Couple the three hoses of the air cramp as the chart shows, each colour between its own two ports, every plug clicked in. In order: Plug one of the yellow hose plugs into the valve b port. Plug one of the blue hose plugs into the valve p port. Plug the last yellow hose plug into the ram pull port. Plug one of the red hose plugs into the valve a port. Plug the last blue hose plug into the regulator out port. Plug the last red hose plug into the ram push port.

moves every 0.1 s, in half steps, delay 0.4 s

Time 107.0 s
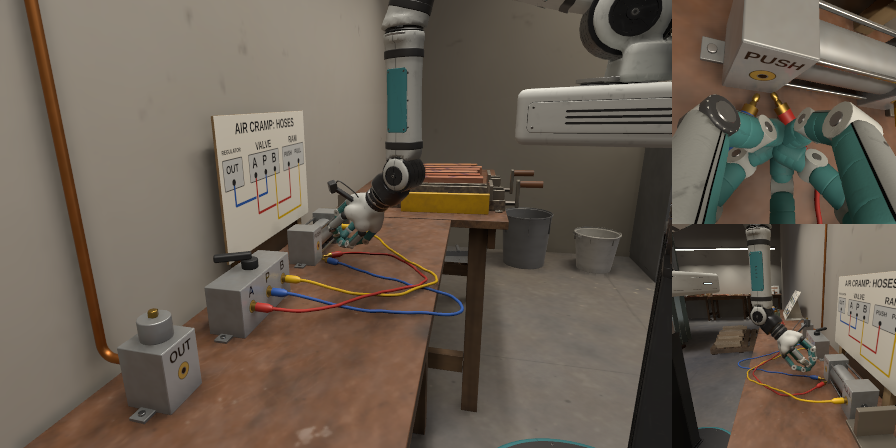C515 R500576503446568550580523555008t500484642i513497641m499504639r489513644l487496643e543432468

Rt500503500i497500500m503501500r501500500
Rt500503500i497500500
Rt500506497i491503494m496491494r507492495l511503494
R500496496t500502498i495501496m498495496r504496496l507502495
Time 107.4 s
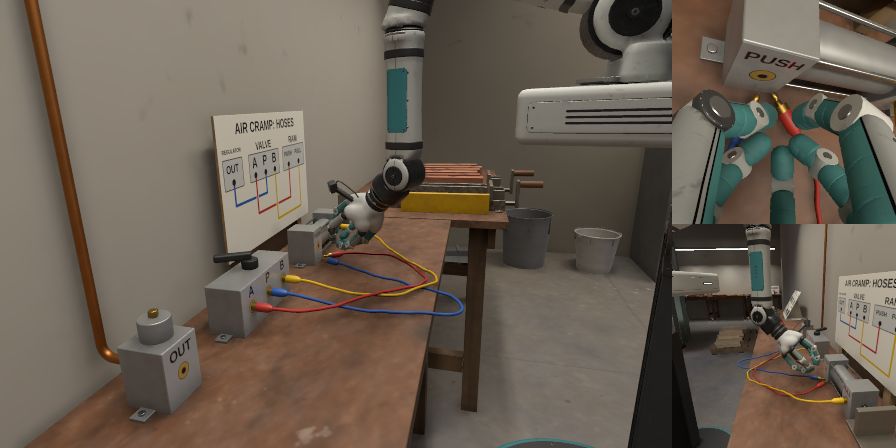C515 R500576503446568550580523555019t500479646i521495647m505513646r489513646l482495648e543432468

R497496492498500502500t500492500i506498499m505505500r496506500l495498499
R493494489496500503500t500484502i517494503m511516503r489516502l482494502
R492494487496500503500t500485502i517494503m512517503r489516503l481494503
R494494487493500505500i511496502
R494494487493500505500
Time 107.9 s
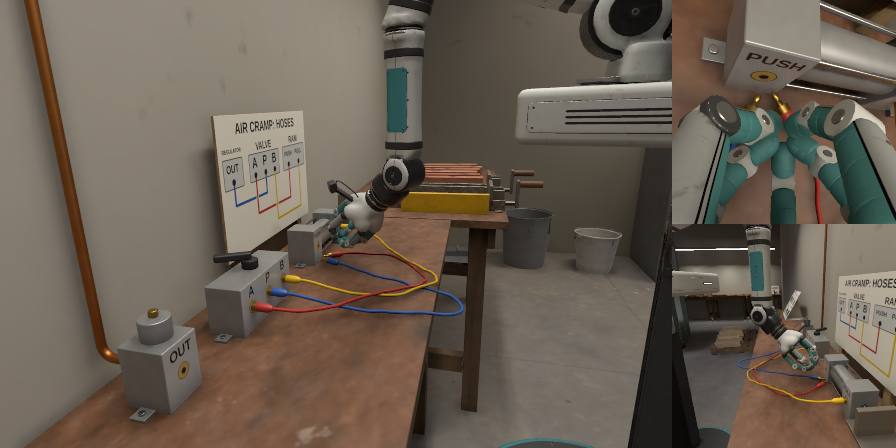C515 R500576502446568549580524555013t500482644i515495643m507510644r492511644l488496644e543432468

R494494487493500505500
R494494487495500505500m501501500
R493494489495500505500m501500500
R493494489495500505500
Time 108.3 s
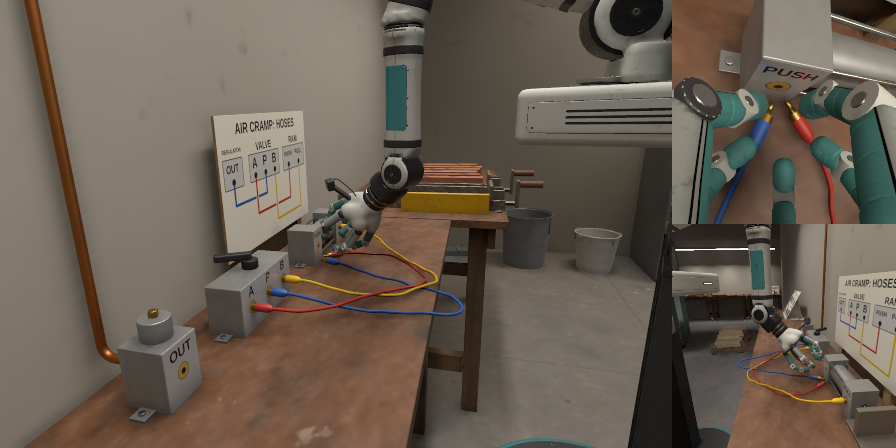C515 R498575499444569546579529554048t500467646i530490646m518526647r481526647l470490647e543431467

R495494491
R497496494498500502500
R500496496
hold
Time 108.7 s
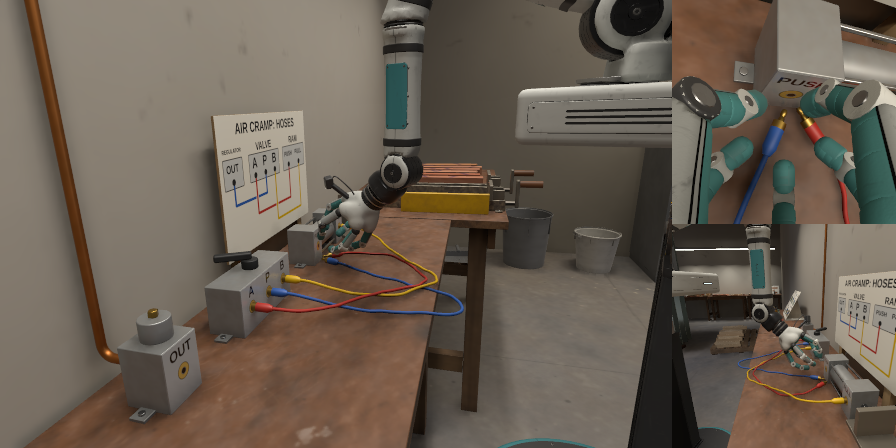C515 R496574496441568544578534552049t500467646i531490646m519526647r481526647l469490647e543430465

R502498500
hold
hold
R501506506502498498500
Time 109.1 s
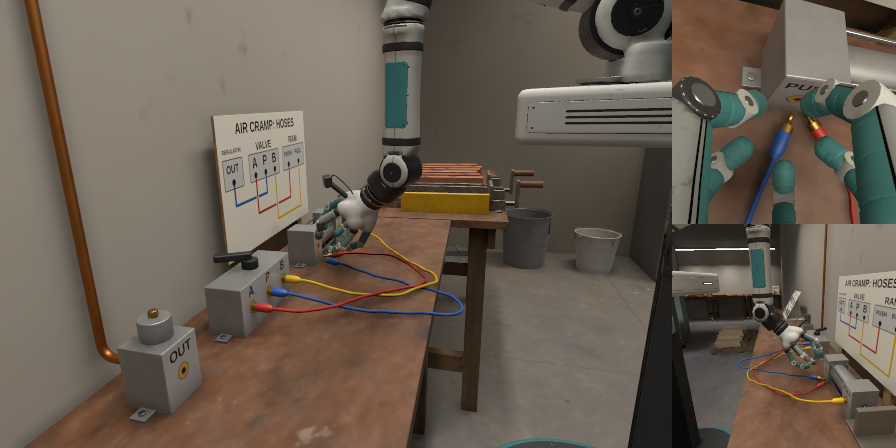C515 R495574495441568543578535552049t500467646i531490646m519526647r481526647l469490647e543430465

R500514514504498497500
R500522520509496493500
R499526522511496491500
R502528518511496491500
R501526512509498495500
R501524506504500497500
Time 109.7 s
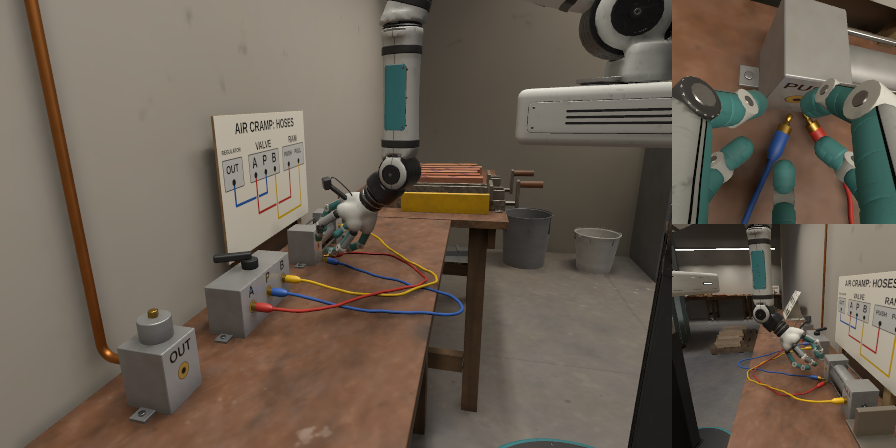C515 R495576497442568544578532554049t500467646i531490646m519526647r481526647l469490647e542433466

R502520502502500498500
R504516500
R502512500i499500500m499499500r501499500l501500500
R502508500t500504500i496501500m497496500r503496500l504501500
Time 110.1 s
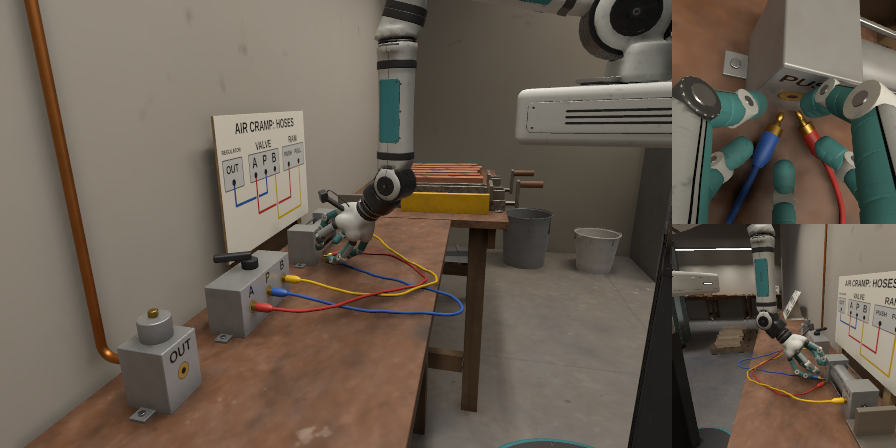C515 R494582501444568547578524558049t500467646i531490646m519526647r481526647l469490647e540438467

R502508500l503502500
R502508500t500504500i496502500m497496500r501496501l503502501
R502506500t500504500i496502500m498497500l502502501
R502506502t500506497i491503496m494492496r502493497l506504497
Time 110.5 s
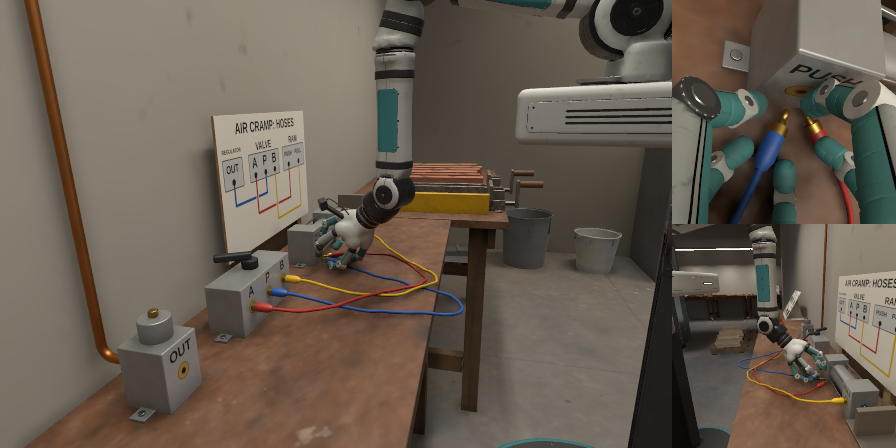C515 R494586501445568548578523558047t500467646i531490646m519526647r483525646l472490646e539442467

R502506502t500516493i478507489m486481488r510482489l518509489
Rt500524487i469510479m480473478r517473479l528512480
R500502500t500527482i465511471m479471470r520468469l534515470
R502500500t500519487i476509479m485479479r515471473l529517474
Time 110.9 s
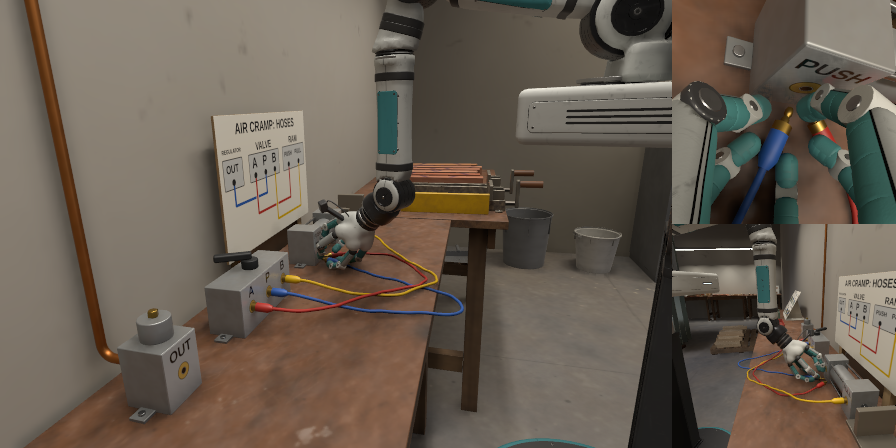C515 R494587501445568548578523558037t500472646i526492647m516522647r487521646l477490646e539442467

Rt500512492i481507485m488482484r513475479l525518479
Rt500512492m487482483r513475478l525518478
Rt500513491i480507484m487481482r513474477l526518477
Rt500513490i479507483m486481481r514474476l526519475
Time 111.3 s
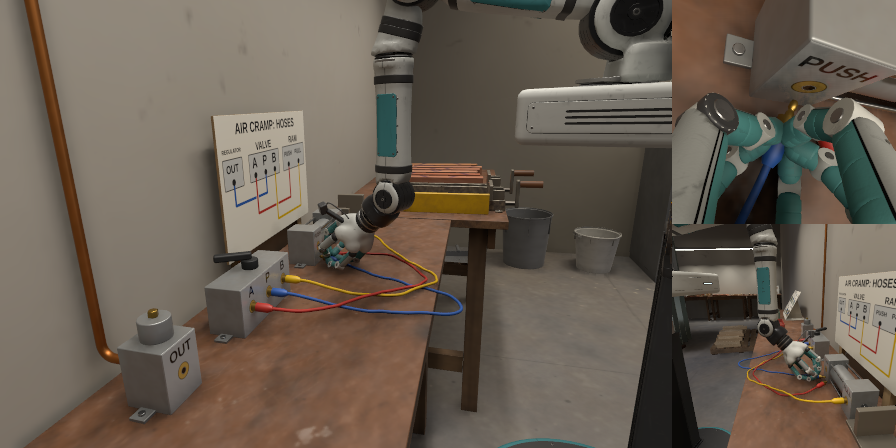C515 R494588501445568548578523558005t500490638i507497637m505507637r496513640l488489641e538444468

Rt500514489i479507481m486480479r514473474l527519474
R502488500i478508481
R502474500t500515488i478508480m485479478r515472473l528519472
R502464500i477508479m485479477r515472472l529520471
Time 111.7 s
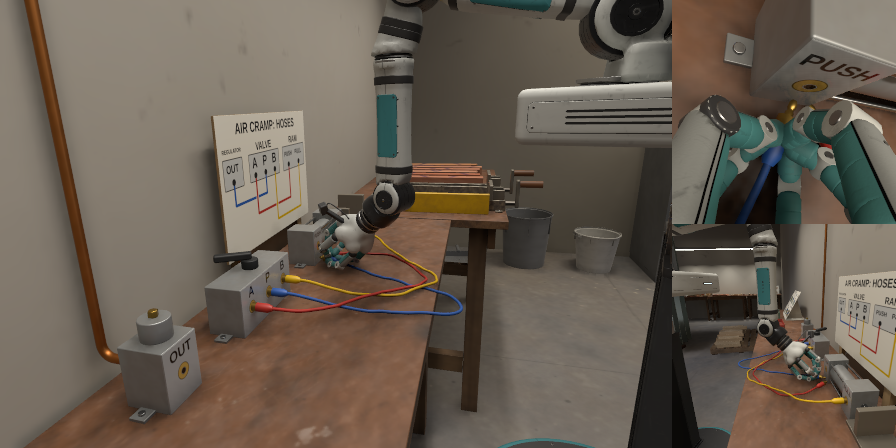C515 R494588501445568548578523558005t500490639i507497637m505507638r496513641l488489641e538444468

R502458500t500516488m485478477r515471472
R502458500
R502464500
R502476500
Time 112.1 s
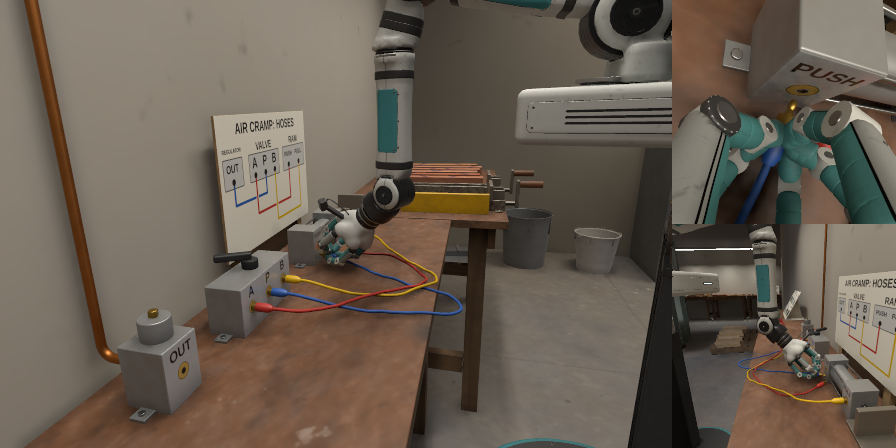C515 R494584501445568548578523558005t500490639i507497637m505507638r496513641l488489641e540439467

hold
hold
R508492483500498500500
R517486460
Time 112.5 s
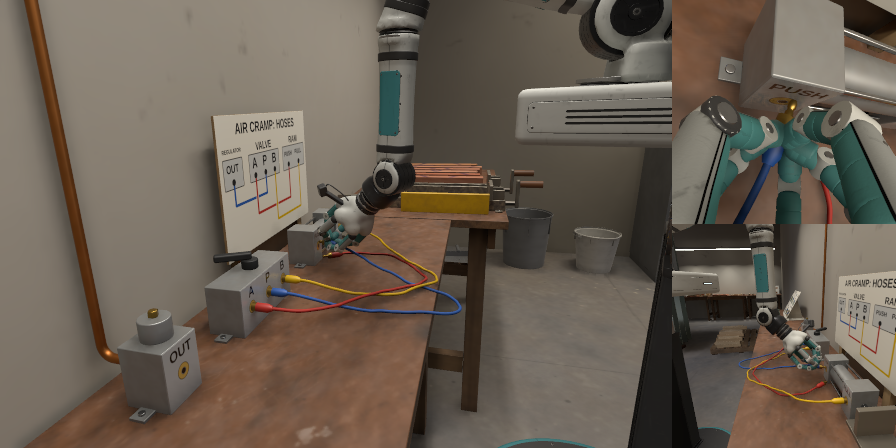C515 R494577501445568548578523558005t500490639i507497637m505507638r496513641l488489641e542434466

R516484435500496500500
R510486419500494500500
R503492412500494500500
R492494412500494500500
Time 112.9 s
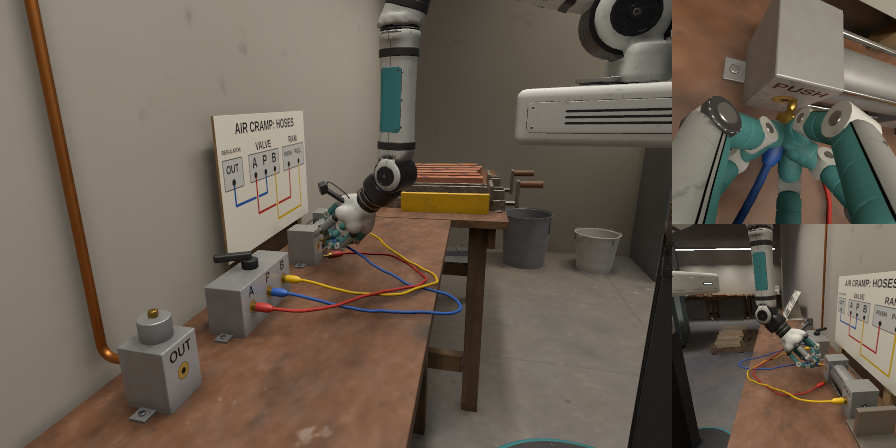C515 R496575497444568547578523559005t500490639i507497637m505507638r496513641l489489641e542431463

R484498413500494502500
R482500413500494500500
R482500413498492500500
R480500413498492500500
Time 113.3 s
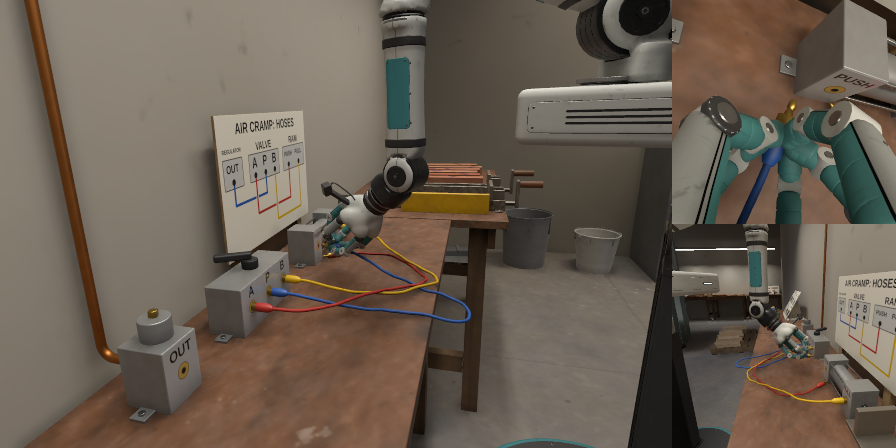C515 R496573478442568545575523562005t500490639i507497637m505507638r496513641l489489641e540429449

R480500415500492500500
R480500413500492500500
R480500413498492500500
R480502413498490500500
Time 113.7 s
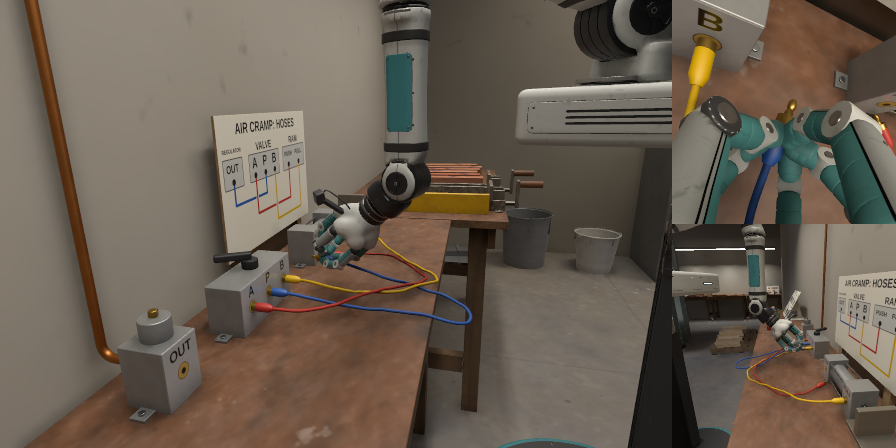C515 R491574459440568542572523566005t500490639i507497637m505507638r496513641l489489641e539429434

R480502415500490500500
R482500415500492500500
R480500413500492500500
R480500413498492500500
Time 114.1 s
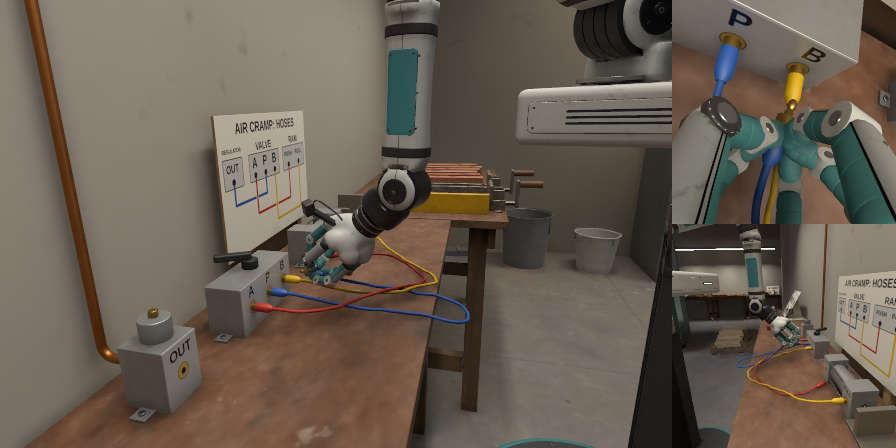C515 R487574442438568538568523570005t500490639i507497637m505507638r497513641l488489641e540430423

R480500413498492500500
R480500415500490500500
R480500415500490500500
R480500415498492500500
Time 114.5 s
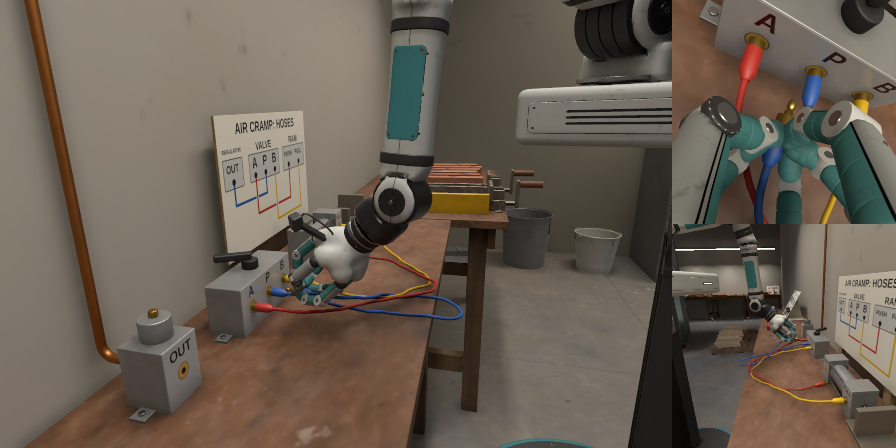C515 R482575423436568534563523574005t500490639i507497637m505507638r497513641l488489641e543432411

R480500413498494500500
R478502415500494500500
R472502418500492500500
R465504421
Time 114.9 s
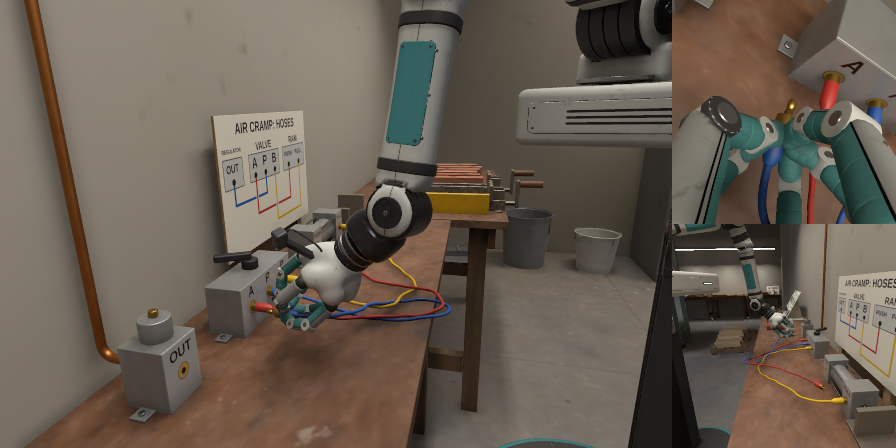C515 R477575404434569530558523578005t500490639i507497637m505507638r497513641l488489641e546435401

R460506435498494500500
R458506451
R458506465500496502500
R463506475500496502500
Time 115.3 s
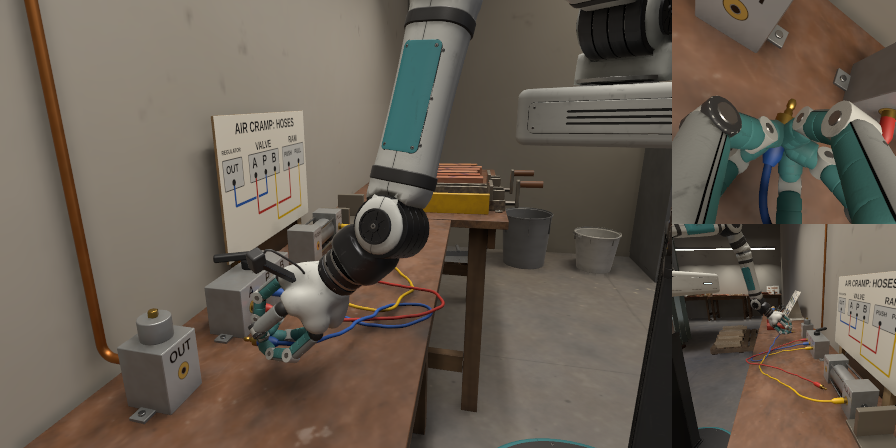C515 R470577383433569526554522581005t500490639i507497637m505507638r497513641l488489641e549441391

R472504484
R479502491
R490502497
hold
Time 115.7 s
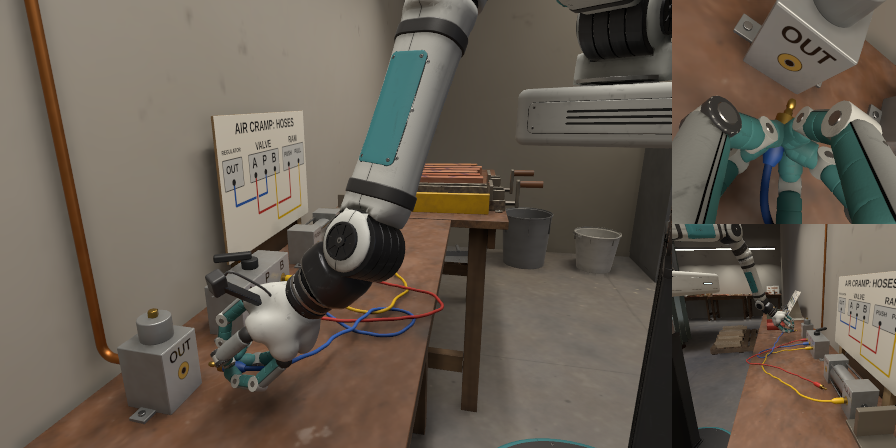C515 R462579375432569524552522583005t500490639i507497637m505507638r497513641l488489641e548447389

hold
hold
hold
hold
